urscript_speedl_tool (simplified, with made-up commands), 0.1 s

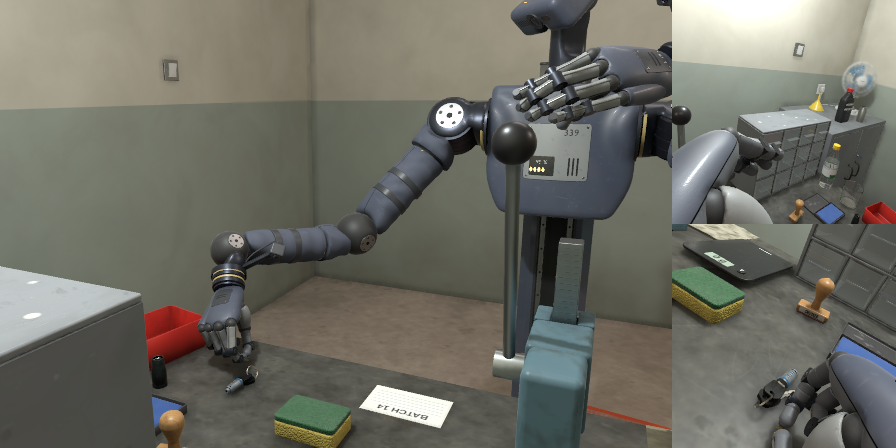R -164 457 894, 27 94 -19, -22 -13 -97, 0, tips 18 36 106, 19 55 108, 7 45 63, -10 43 56, -22 42 51. L 257 22 695, -68 57 45, 69 29 67, 96, tips 15 12 123, 21 -106 124, 4 -106 125, -13 -107 122, -28 -104 102. Camera 473, 0 23 97, 100 1 0

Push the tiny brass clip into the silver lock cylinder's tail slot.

right: speedl(in_tool([0.001, 0.068, -0.014, -0.11, -0.35, -0.51]), a=5)
right: rq_move(255)
right: set_thumb([0.000, 0.000, 0.000])
right: set_index([0.000, 0.000, 0.000])
right: set_middle([0.000, 0.000, 0.000])
right: set_ring([0.000, 0.000, 0.000])
right: set_little([0.000, 0.000, 0.000])
left: speedl(in_tool([0.000, 0.000, 0.000, 0.00, 0.00, 0.00]), a=5)
left: rq_move(0)
left: set_thumb([0.000, 0.000, 0.000])
left: set_index([0.000, 0.000, 0.000])
left: set_middle([0.000, 0.000, 0.000])
left: set_ring([0.000, 0.000, 0.000])
left: set_little([0.000, 0.000, 0.000])
